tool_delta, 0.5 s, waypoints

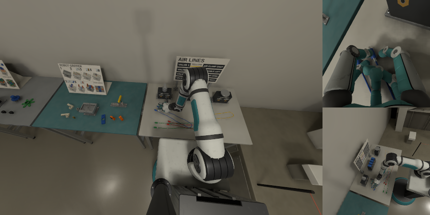R -8 932 554, -62 69 37, 59 72 -36, 28, tips 0 -26 146, 23 -9 146, -10 -14 110, 13 -19 86, -23 -8 146. Base. Camera 940, 0 86 51, 100 0 0

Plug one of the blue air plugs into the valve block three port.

R500499499500500500502t500500500i501504501m497496490r499502507l500502501 B500500500
